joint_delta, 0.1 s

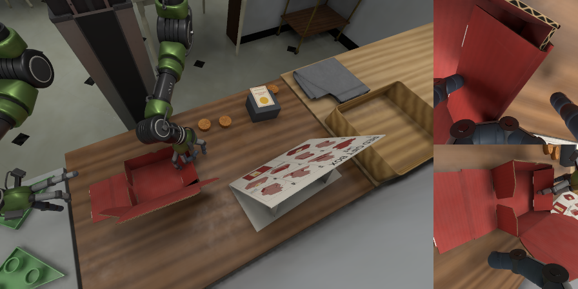R joints 26 -5 102 9 -101 -111, 401 -249 152, 4 77 -64, 4 64 77, 126, tips 0 -104 126, 12 104 128, -12 -11 130. L joints -32 -5 89 -36 -105 -39, 407 121 55, 25 7 -97, -28 96 -1, 56, tips 0 58 145, 12 -52 146, -12 20 97. Torso joints 760. Base. Camera 700 57 736, -41 23 -88, 43 90 3

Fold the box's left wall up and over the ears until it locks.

R500499502500500500500t500500500i500500500m500500500 L520482534534525474496t500500500i500504501m500505497 B500500500
